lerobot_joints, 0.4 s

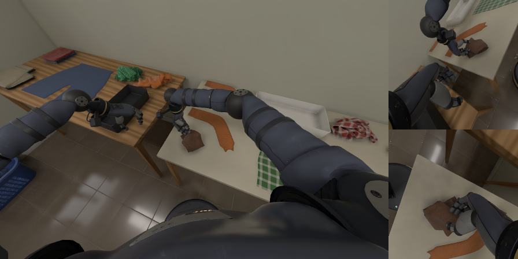R joints 74 3 -100 51 85 -85 6, 521 -58 867, -56 -53 -64, 46 44 -77, 27, tips 15 26 125, 21 67 125, 4 68 125, -12 67 122, -27 70 109. L joints 67 54 -75 95 96 -55 -33, 541 191 977, -1 0 -100, -39 92 0, 50, tips 15 -14 124, 21 -79 126, 4 -79 125, -13 -79 122, -28 -82 109. Torso joints 767. Base. Head -12 55. Camera 121 -15 1467, 56 -12 -82, -21 -98 0
{"right_j1.pos": 73.9, "right_j2.pos": 3.2, "right_j3.pos": -99.7, "right_j4.pos": 50.7, "right_j5.pos": 85.2, "right_j6.pos": -84.9, "right_j7.pos": 5.9, "right_grip.pos": 28, "right_thumb_x.pos": 14.8, "right_thumb_y.pos": 25.8, "right_thumb_z.pos": 124.5, "right_index_x.pos": 21.2, "right_index_y.pos": 67.1, "right_index_z.pos": 125.3, "right_middle_x.pos": 4.0, "right_middle_y.pos": 67.7, "right_middle_z.pos": 125.5, "right_ring_x.pos": -12.3, "right_ring_y.pos": 67.4, "right_ring_z.pos": 122.0, "right_little_x.pos": -27.3, "right_little_y.pos": 69.9, "right_little_z.pos": 109.3, "left_j1.pos": 67.3, "left_j2.pos": 53.6, "left_j3.pos": -75.4, "left_j4.pos": 95.5, "left_j5.pos": 95.8, "left_j6.pos": -55.2, "left_j7.pos": -32.7, "left_grip.pos": 52, "left_thumb_x.pos": 15.3, "left_thumb_y.pos": -14.0, "left_thumb_z.pos": 124.3, "left_index_x.pos": 21.2, "left_index_y.pos": -79.4, "left_index_z.pos": 125.7, "left_middle_x.pos": 3.8, "left_middle_y.pos": -79.1, "left_middle_z.pos": 125.5, "left_ring_x.pos": -12.6, "left_ring_y.pos": -79.5, "left_ring_z.pos": 121.6, "left_little_x.pos": -28.0, "left_little_y.pos": -81.9, "left_little_z.pos": 109.5, "t1.pos": 766.6, "forward.pos": 0.0, "left.pos": 0.0, "turn_left.pos": 0.0, "pan.pos": -12.0, "tilt.pos": 55.1}

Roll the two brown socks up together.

{"right_j1.pos": 76.2, "right_j2.pos": 10.0, "right_j3.pos": -98.0, "right_j4.pos": 63.3, "right_j5.pos": 83.0, "right_j6.pos": -79.3, "right_j7.pos": 12.8, "right_grip.pos": 27, "right_thumb_x.pos": 14.8, "right_thumb_y.pos": 25.8, "right_thumb_z.pos": 124.5, "right_index_x.pos": 21.2, "right_index_y.pos": 67.0, "right_index_z.pos": 125.3, "right_middle_x.pos": 3.9, "right_middle_y.pos": 68.3, "right_middle_z.pos": 125.4, "right_ring_x.pos": -12.3, "right_ring_y.pos": 67.5, "right_ring_z.pos": 122.0, "right_little_x.pos": -27.0, "right_little_y.pos": 69.7, "right_little_z.pos": 109.3, "left_j1.pos": 67.3, "left_j2.pos": 53.6, "left_j3.pos": -75.4, "left_j4.pos": 95.5, "left_j5.pos": 95.8, "left_j6.pos": -55.1, "left_j7.pos": -32.7, "left_grip.pos": 53, "left_thumb_x.pos": 15.2, "left_thumb_y.pos": -14.0, "left_thumb_z.pos": 124.3, "left_index_x.pos": 21.2, "left_index_y.pos": -79.6, "left_index_z.pos": 125.7, "left_middle_x.pos": 3.8, "left_middle_y.pos": -79.0, "left_middle_z.pos": 125.4, "left_ring_x.pos": -12.6, "left_ring_y.pos": -79.5, "left_ring_z.pos": 121.6, "left_little_x.pos": -28.0, "left_little_y.pos": -82.1, "left_little_z.pos": 109.4, "t1.pos": 767.2, "forward.pos": 0.1, "left.pos": 0.0, "turn_left.pos": 0.0, "pan.pos": -12.0, "tilt.pos": 55.1}
